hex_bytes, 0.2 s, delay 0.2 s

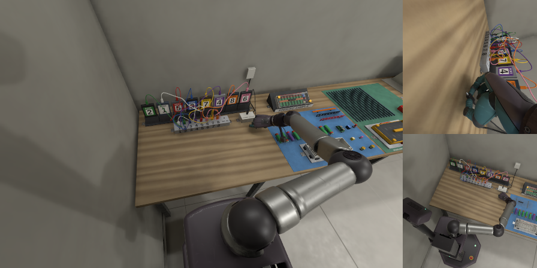R 334 759 649, 1 82 57, -100 0 1, 1, tips 17 34 106, 19 56 107, 7 45 63, -11 43 56, -22 42 51. Base. Camera 765, 0 79 61, 100 0 0

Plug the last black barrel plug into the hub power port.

8748617B49047F897BFED800800800800800800800800800800800800800800800800800800
